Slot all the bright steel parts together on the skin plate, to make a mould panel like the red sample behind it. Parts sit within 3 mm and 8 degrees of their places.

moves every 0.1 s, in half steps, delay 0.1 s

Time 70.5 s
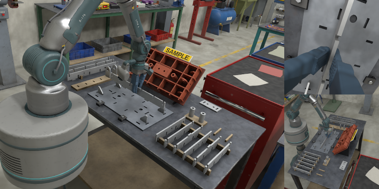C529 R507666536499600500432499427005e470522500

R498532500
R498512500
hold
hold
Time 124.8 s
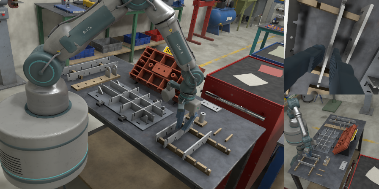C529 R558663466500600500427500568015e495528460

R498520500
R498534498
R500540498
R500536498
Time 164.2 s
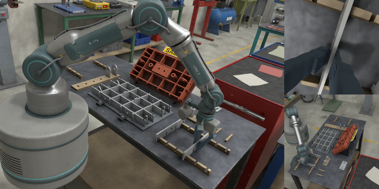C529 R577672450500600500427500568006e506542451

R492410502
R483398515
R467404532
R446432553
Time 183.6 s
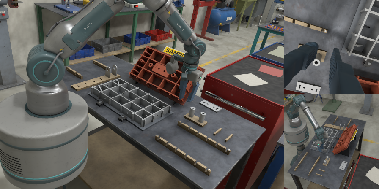C529 R569645501499600500427500568032e494532476

R592516506
R574538505
R552556502
R526560501
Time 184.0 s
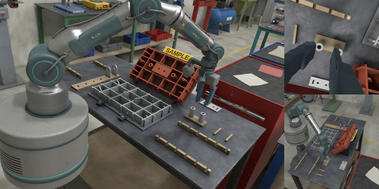C529 R587651502499600500427499568033e506548478

R508550500500500498503
R498528500
R496510500
hold
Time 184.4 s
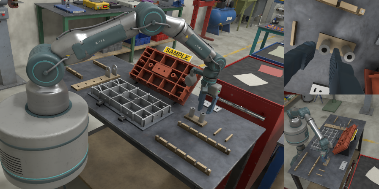C529 R589660503500600500427500568036e508552479

hold
hold
hold
R498512498502502500500
R500528496
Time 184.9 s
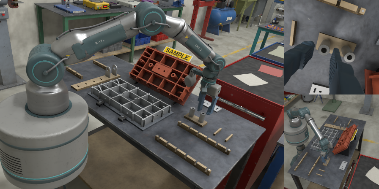C529 R589661503500600500427500568036e508553478

R502536496
R500532496
R498518498
hold
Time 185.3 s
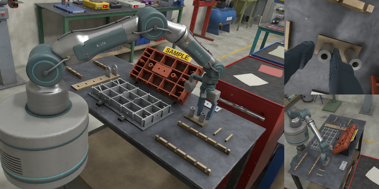C529 R590668502500600501427499569036e510557478

hold
R496496498500500500464
hold
hold
R498498500
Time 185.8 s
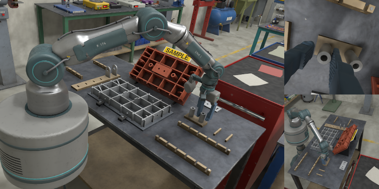C529 R590668502500600501427499569025e510557478

hold
hold
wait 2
R496482500
R496462500
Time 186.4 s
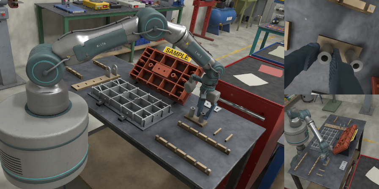C529 R590668502500600501427499569025e510557478

R494432500
R484418499
R452426498
R418448500
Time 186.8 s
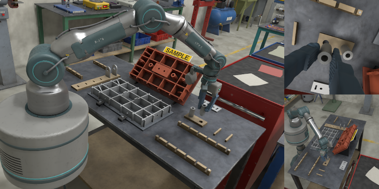C529 R586654502500600501427499569025e504546477

R396472501
R390488501
R388496503
R388494507
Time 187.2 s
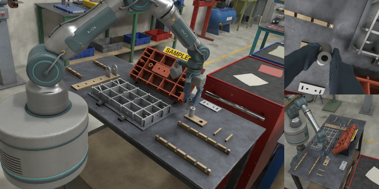C529 R564651503501600501427500569025e492529477

R388494511
R389496517500498500500
R391496525
R393494531
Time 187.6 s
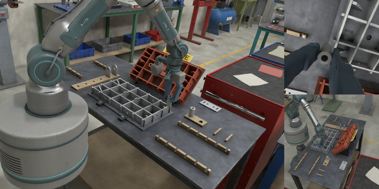C529 R541651507501600501427500568025e479519479

R398494539
R400498543
R410514542
R424534536
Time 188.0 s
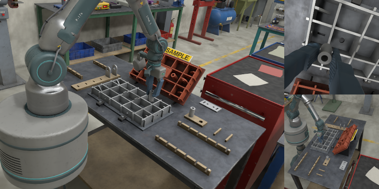C529 R520652515501600500427501568025e469514483

R453552522
R480562509
R494552500
R498532498
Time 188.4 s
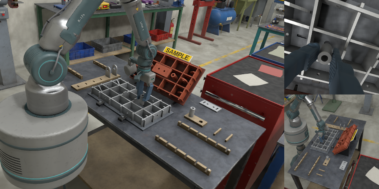C529 R514664518500600500427500568025e473519489

R498512498
hold
R498496500
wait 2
R498498500
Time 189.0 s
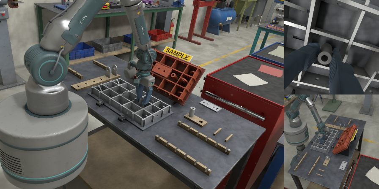C529 R514666518500600501427500568025e474520490

R498500498
R498502498
R498502498
R498502500
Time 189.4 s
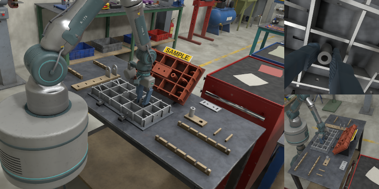C529 R514667518500600501427500568025e475521490

R498504500
R498506498
R498506498
R498506500
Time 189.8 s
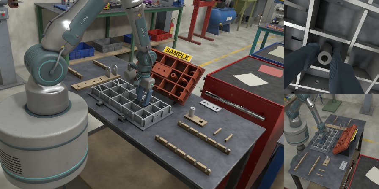C529 R514669518500600501427500568025e476522491

R498508500
hold
hold
R498502500500500500510
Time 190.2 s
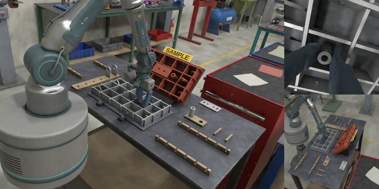C529 R514670518500600501427500568025e476522491

R498502500500500500507
hold
hold
hold
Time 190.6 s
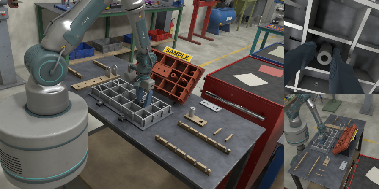C529 R514670518500600501427500568032e477523492

hold
hold
R496490500
R494480502
R494458500
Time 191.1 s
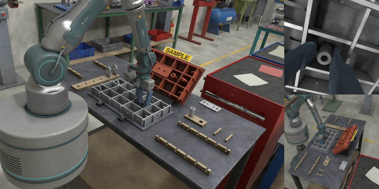C529 R514669519500600501427500568032e476522491

R496436500
R500412498
R510400498
R544416496
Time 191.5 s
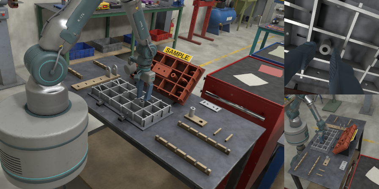C529 R514655519500600501427500568032e466513484

R580446492
R606476491
R614492489
R612498487
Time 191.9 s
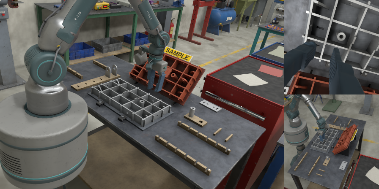C529 R532645517500600501427499568032e474516482

R610498487500500498503
R610498489500500498503
R612500489
R612502489
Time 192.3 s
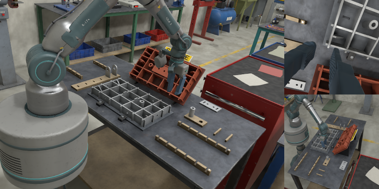C529 R556645515499600501427499568035e488527482

R606508489
R582530492
R556556493
R526566497
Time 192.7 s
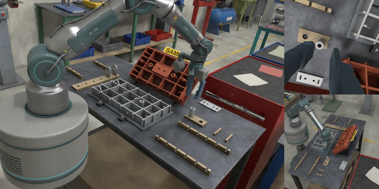C529 R576649513499600501427499568035e500541483

R506560500
R496534500
R494510500500502498500
hold
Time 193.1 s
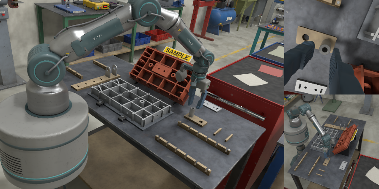C529 R579660513500600501427499568035e503546484

hold
hold
R498514498
R498532496500498500500
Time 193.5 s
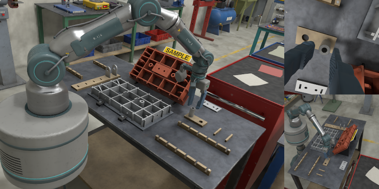C529 R579660513500600501427500569035e503546484

R500540496
R500534498
R498518498
hold
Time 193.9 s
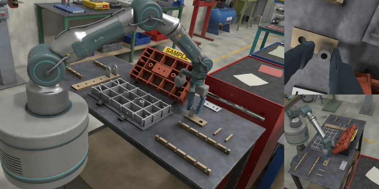C529 R579668512500600500427499568035e505551484

R498496498
R498496498500500500465
hold
hold
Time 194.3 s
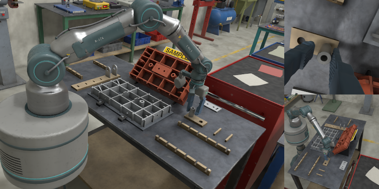C529 R579668512500600500427499568035e505551484

hold
hold
hold
hold
hold
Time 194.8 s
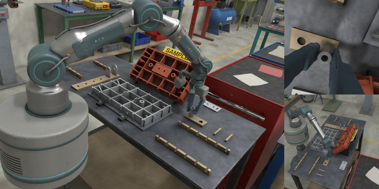C529 R579668512500600500427499568025e505551484

R498480500
R498460500
R496430500
R488412501
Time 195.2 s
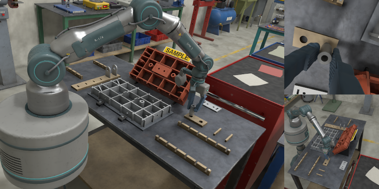C529 R579661512500600501427499568025e503547483

R460416512
R429438525
R403466534
R394486537
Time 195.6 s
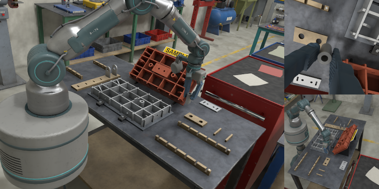C529 R566649517500600500427500568025e492533484

R392494537
R392494537
R392496537
R390496537
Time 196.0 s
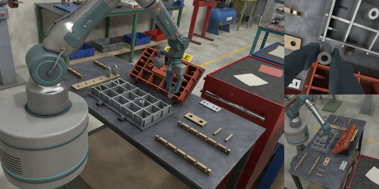C529 R544648525500600500427500568025e480523488

R390496537
R392496539
R392496539
R392496537
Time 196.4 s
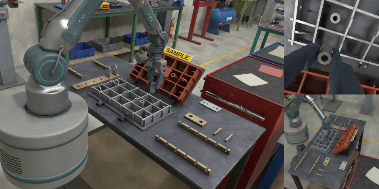C529 R521648533500600500427500568025e468517491

R392494537
R390494537
R390496539
R394502537
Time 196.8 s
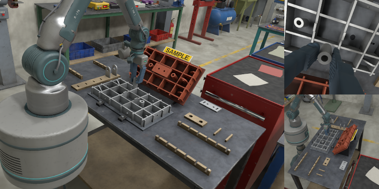C529 R498648541500600500427500568025e457512494

R409522532
R431546525
R463564514
R486568503
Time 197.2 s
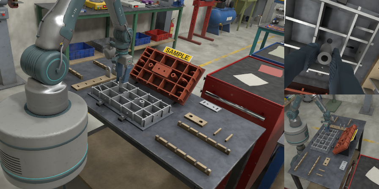C529 R483657547500600500427500568025e453515501

R498554498
R500534498
R500514498
hold
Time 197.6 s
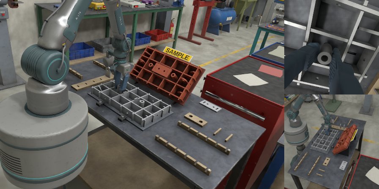C529 R483666547500600500427499568025e457520507

hold
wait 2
R500498500500500498500
R500500498
R500502498
